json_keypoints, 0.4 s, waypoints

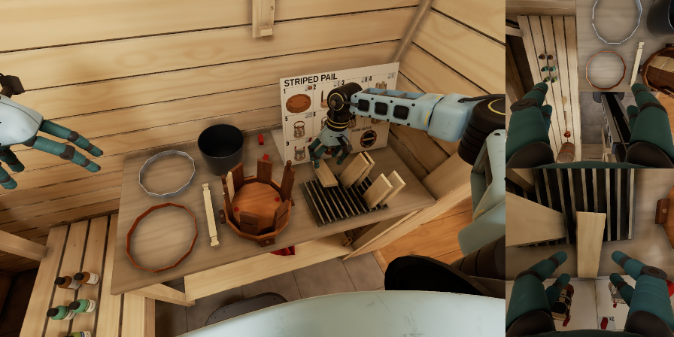R 485 -373 895, -15 2 -99, 7 100 1, 61, tips 19 -39 132, 19 38 131, -19 39 131, -19 -38 131. L 434 264 1153, 0 0 -100, 0 -100 0, 112, tips 19 66 131, 19 -66 131, -19 -66 131, -19 66 131. Base. Head -15 54. Camera 124 -20 1460, 56 -15 -81, -26 -96 0
{"right": {"points": [503.0, -375.1, 1013.9, 482.2, -413.3, 895.0, 487.8, -332.6, 895.6], "thumb": [18.8, -38.8, 131.5], "index": [18.6, 38.3, 131.3], "middle": [-18.6, 38.5, 131.4], "ring": [-18.6, -38.4, 131.2]}, "left": {"points": [434.6, 263.9, 1272.9, 434.3, 198.0, 1153.0, 434.2, 329.7, 1152.9], "thumb": [18.6, 66.1, 131.0], "index": [18.6, -66.1, 131.0], "middle": [-18.6, -66.1, 131.0], "ring": [-18.6, 66.1, 131.0]}, "base": [0.0, 0.0, 0.000], "head": [-0.266, 0.948]}

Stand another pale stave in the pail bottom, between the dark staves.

{"right": {"points": [513.1, -371.7, 962.3, 473.0, -412.2, 849.2, 483.4, -331.9, 845.8], "thumb": [18.8, -39.0, 131.5], "index": [18.6, 38.6, 131.3], "middle": [-18.6, 38.8, 131.4], "ring": [-18.6, -38.7, 131.2]}, "left": {"points": [435.0, 264.2, 1272.7, 434.6, 198.2, 1152.8, 434.6, 329.9, 1152.7]}, "base": [-0.1, -0.2, 0.000]}
